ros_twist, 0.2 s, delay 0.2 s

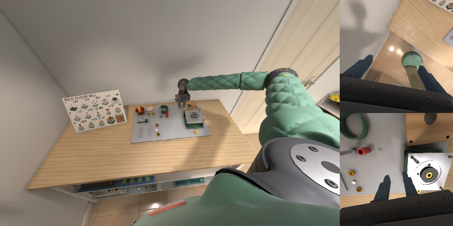R 727 -438 179, 0 0 -100, -17 -98 0, 30. L 590 556 632, 0 0 -100, 0 -100 0, 110. Base. Head -26 45. Camera 135 -35 812, 63 -31 -71, -44 -90 0

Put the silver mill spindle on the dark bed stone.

right_twist: {linear: {x: 0.138, y: 0.187, z: 0.018}, angular: {x: 0.00, y: -0.01, z: -0.24}}
right_gripper: {position: 0.030}
left_twist: {linear: {x: -0.006, y: 0.002, z: 0.001}, angular: {x: 0.00, y: 0.00, z: 0.00}}
left_gripper: {position: 0.110}
cmd_vel: {linear: {x: 0.000, y: 0.000}, angular: {z: 0.00}}
head: {pan: 0.00, tilt: 0.00}
